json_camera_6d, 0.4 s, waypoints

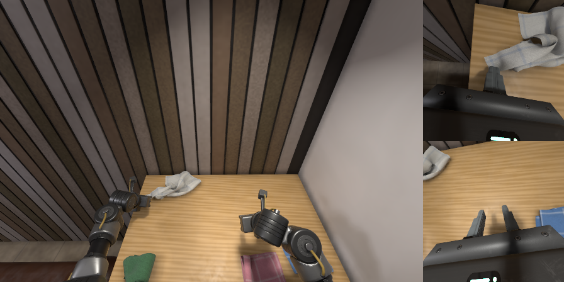R 143 287 687, -6 29 96, 99 -9 9, 37. L -314 282 892, 8 28 96, 99 8 -11, 0. Base. Head 0 38. Camera 1609, 0 -79 -62
{"right": {"position": [0.143, 0.287, 0.687], "rotation": [-0.113, -0.953, 0.281, 0.992, -0.089, 0.094], "gripper": 0.037}, "left": {"position": [-0.314, 0.282, 0.892], "rotation": [0.110, -0.956, 0.270, 0.990, 0.083, -0.111], "gripper": 0.000}, "base": [0.000, 0.000, 0.000], "head": [0.000, 0.664]}

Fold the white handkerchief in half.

{"right": {"position": [0.143, 0.287, 0.687], "rotation": [-0.113, -0.953, 0.282, 0.992, -0.090, 0.093], "gripper": 0.037}, "left": {"position": [-0.314, 0.268, 0.875], "rotation": [0.117, -0.936, 0.333, 0.990, 0.083, -0.112], "gripper": 0.021}, "base": [0.000, 0.000, -0.001], "head": [-0.001, 0.665]}
